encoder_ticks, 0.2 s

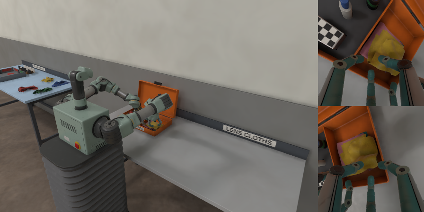R joints 102 15 -123 87 -114 54 24, 629 -47 88, 40 13 -91, -67 -63 -38, 39, tips 0 -29 147, 23 14 146, -24 14 147. L joints 100 16 -121 89 -122 62 44, 621 64 78, 41 -5 -91, 84 -37 40, 39, tips 0 28 147, 23 -14 147, -24 -13 146. Torso joints 368. Base. Camera -557 -964 966, 72 54 -43, 60 -80 1
3211,2218,644,3033,751,2666,2316,39,0,-29,147,23,14,146,-24,14,147,3189,2233,667,3064,655,2748,2543,39,0,28,147,23,-14,147,-24,-13,146,368,0,0,2048

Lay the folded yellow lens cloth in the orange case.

3235,2219,651,3036,788,2701,2298,50,0,-33,147,28,17,146,-29,17,147,3217,2251,675,3070,714,2763,2471,50,0,33,147,28,-17,147,-28,-16,146,368,0,0,2048
